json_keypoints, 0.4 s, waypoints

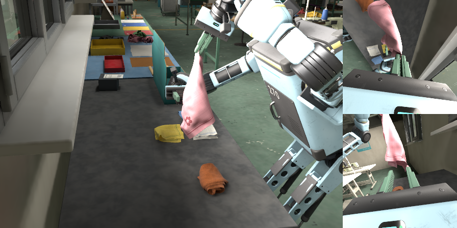R 526 60 252, 4 99 11, 100 -4 0, 34. L 509 187 463, 35 -36 -87, 88 -19 43, 3. Base. Camera 792 1245 710, -17 -90 -40, -98 18 2
{"right": {"points": [520.3, -59.1, 239.0, 498.6, 61.3, 251.7, 552.5, 58.9, 251.9]}, "left": {"points": [467.1, 229.3, 567.1, 519.0, 184.6, 468.0, 499.1, 188.8, 458.2]}, "base": [0.0, 0.0, 0.000]}

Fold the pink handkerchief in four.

{"right": {"points": [511.4, -65.9, 251.1, 497.1, 55.9, 260.5, 550.8, 50.2, 260.6]}, "left": {"points": [466.8, 229.7, 566.9, 518.4, 187.4, 466.6, 499.7, 186.8, 459.3]}, "base": [0.0, -0.2, 0.000]}
